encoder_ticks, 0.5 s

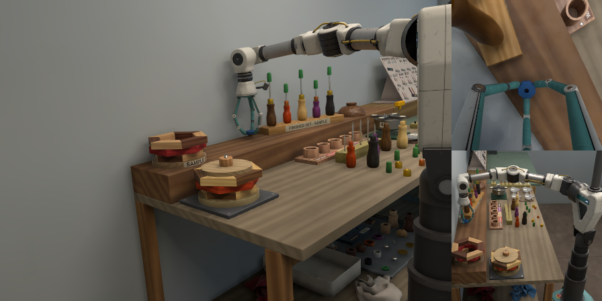R joints 101 47 -117 38 -74 84 71, 658 -532 118, -2 -6 -100, -12 99 -6, 34, tips 0 -24 198, 20 11 199, -20 12 199. Torso joints 378. Base. Camera 78 956 403, 41 -88 -22, -91 -41 -7
3197,2587,718,2476,1201,2998,2857,34,0,-24,198,20,11,199,-20,12,199,378,0,0,2048

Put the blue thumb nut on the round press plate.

3251,2656,749,2742,1135,2974,2468,19,0,-7,193,-3,-2,190,3,-2,190,378,0,0,2048
